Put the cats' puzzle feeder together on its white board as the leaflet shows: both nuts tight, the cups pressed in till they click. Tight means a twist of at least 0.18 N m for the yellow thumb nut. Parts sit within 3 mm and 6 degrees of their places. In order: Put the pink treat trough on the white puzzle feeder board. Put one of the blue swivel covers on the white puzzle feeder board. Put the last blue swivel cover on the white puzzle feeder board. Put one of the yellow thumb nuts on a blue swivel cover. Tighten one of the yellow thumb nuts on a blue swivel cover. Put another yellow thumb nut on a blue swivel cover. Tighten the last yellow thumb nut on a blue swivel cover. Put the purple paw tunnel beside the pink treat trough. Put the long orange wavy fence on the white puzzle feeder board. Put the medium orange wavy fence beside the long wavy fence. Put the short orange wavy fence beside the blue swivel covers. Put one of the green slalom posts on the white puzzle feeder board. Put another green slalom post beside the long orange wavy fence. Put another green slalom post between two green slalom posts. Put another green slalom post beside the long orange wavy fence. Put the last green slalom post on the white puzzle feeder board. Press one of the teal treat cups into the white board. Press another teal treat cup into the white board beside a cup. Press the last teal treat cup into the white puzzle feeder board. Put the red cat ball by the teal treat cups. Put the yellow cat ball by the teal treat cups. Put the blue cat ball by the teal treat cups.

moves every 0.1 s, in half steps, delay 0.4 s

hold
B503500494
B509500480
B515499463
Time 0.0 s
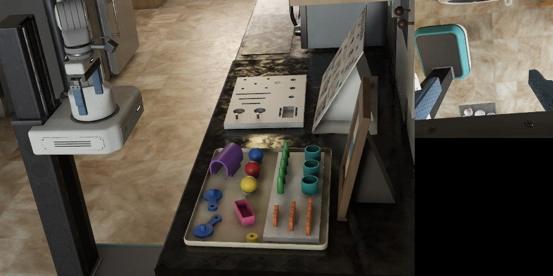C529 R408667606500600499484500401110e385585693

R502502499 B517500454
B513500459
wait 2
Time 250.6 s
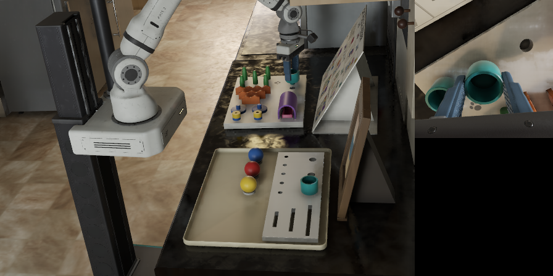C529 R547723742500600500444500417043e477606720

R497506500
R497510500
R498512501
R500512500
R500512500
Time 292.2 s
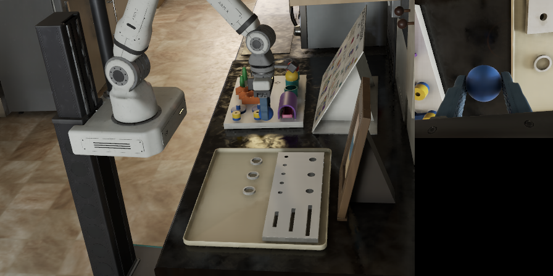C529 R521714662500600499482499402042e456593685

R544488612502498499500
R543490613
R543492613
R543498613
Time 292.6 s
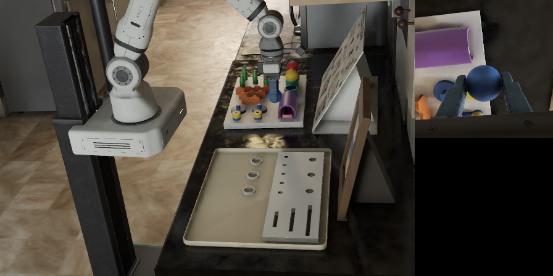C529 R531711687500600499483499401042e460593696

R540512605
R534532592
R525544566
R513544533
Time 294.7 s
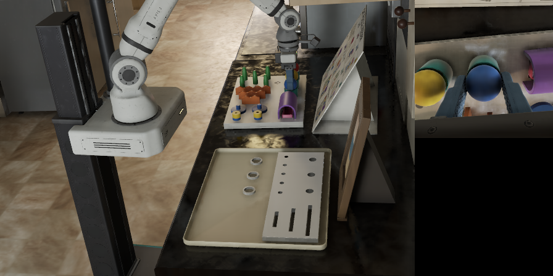C529 R544722724500600499484499401042e475603712

hold
hold
R500486500
R500470500
R502438499
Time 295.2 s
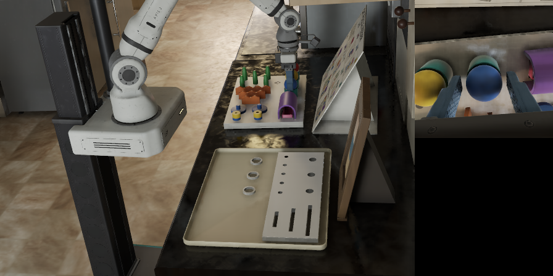C529 R544723724500600499484499401060e475603712

R499412496
R490396480
R477396462
R466410438
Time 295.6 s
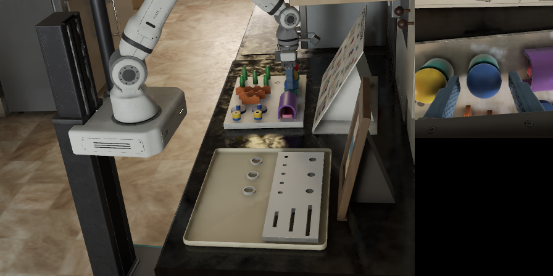C529 R544719724500600499485499401060e472601712

R455428421
R447450407
R444464402
R444478402
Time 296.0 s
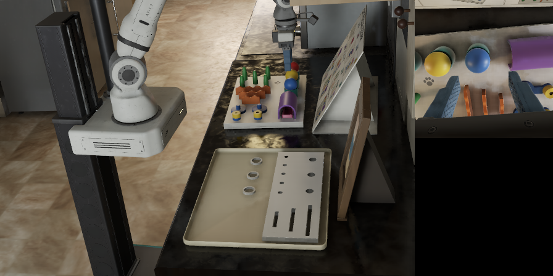C529 R542701721501600499485499401060e463595709

R448486409
R459494429
R472498453
R488502477
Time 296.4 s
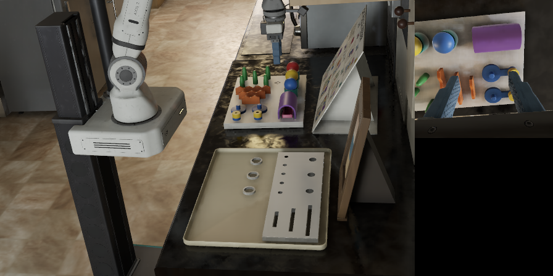C529 R531689701501600499485500401060e446588701

hold
hold
hold
hold
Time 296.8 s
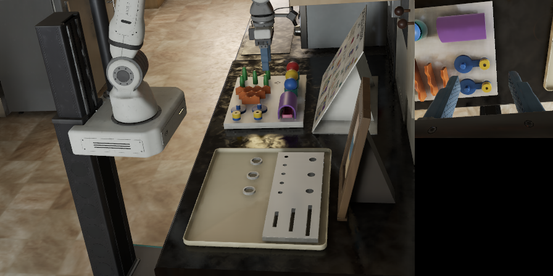C529 R524687688501600499484500401060e441587699

hold
hold
hold
hold
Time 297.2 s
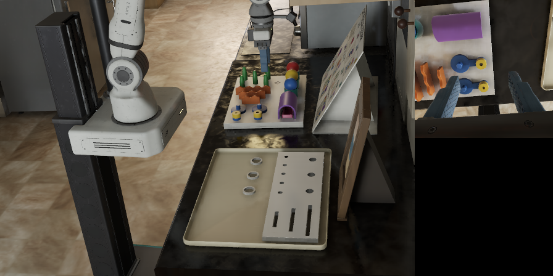C529 R523688687500600499484499401060e441586698

hold
hold
hold
hold
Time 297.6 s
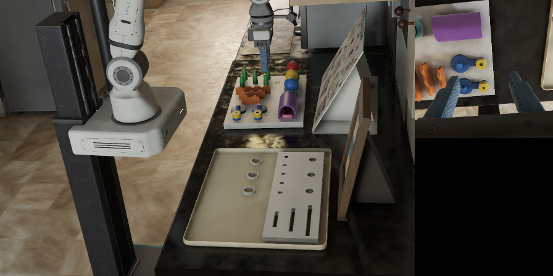C529 R523688687500600499484499401060e441587698

hold
hold
hold
hold
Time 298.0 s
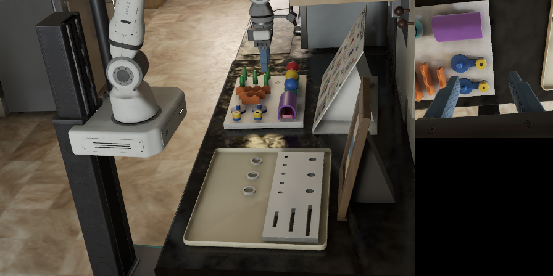C529 R523688687500600499484499401060e441587698

done
